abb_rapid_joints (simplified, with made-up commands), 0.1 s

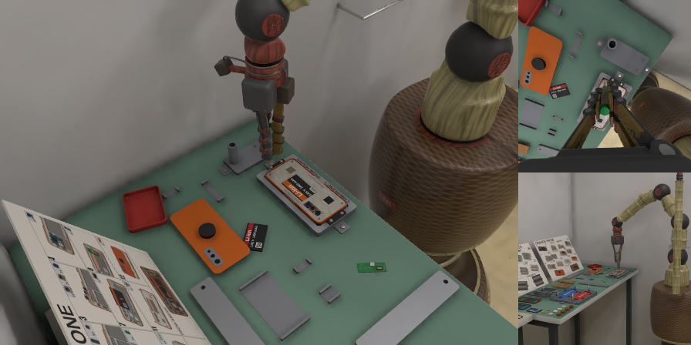R joints 7 -2 27 101 0 55 -134, 510 -58 948, -1 1 -100, -81 -59 1, 10. Torso joints 94. Base. Camera 843 512 1567, -33 -61 -72, -86 51 -4
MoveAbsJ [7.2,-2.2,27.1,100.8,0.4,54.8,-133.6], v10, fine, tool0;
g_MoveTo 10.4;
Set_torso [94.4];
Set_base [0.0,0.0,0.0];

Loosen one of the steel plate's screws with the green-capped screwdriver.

MoveAbsJ [7.3,-2.3,27.1,100.8,0.8,54.7,-104.9], v10, fine, tool0;
g_MoveTo 0.0;
Set_base [0.1,-0.2,0.0];
